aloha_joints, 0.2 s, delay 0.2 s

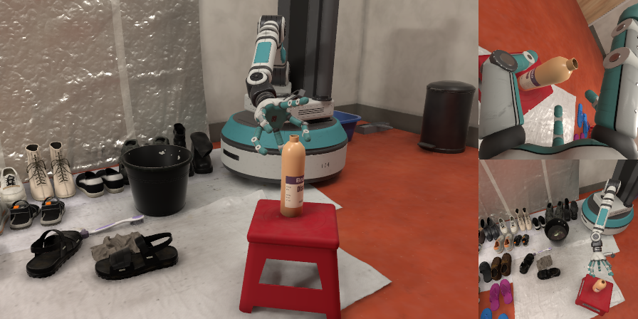R joints -49 51 68 96 23 -18, 564 727 408, 26 87 -42, 96 -28 2, 108, tips 0 -63 147, 111 -36 131, 36 50 147, -36 50 147, -111 -36 131. Torso joints 13. Camera 1219 1555 694, -50 -81 -31, -85 53 0
[-0.847, 0.891, 1.187, 1.683, 0.400, -0.311, 0.68, 0.000, -0.063, 0.147, 0.111, -0.036, 0.131, 0.036, 0.050, 0.147, -0.036, 0.050, 0.147, -0.111, -0.036, 0.131, 0.013]

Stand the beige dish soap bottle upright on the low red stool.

[-0.831, 0.810, 1.295, 1.718, 0.418, -0.360, 0.72, 0.000, -0.065, 0.147, 0.114, -0.037, 0.128, 0.038, 0.053, 0.147, -0.038, 0.053, 0.147, -0.114, -0.037, 0.128, 0.013]
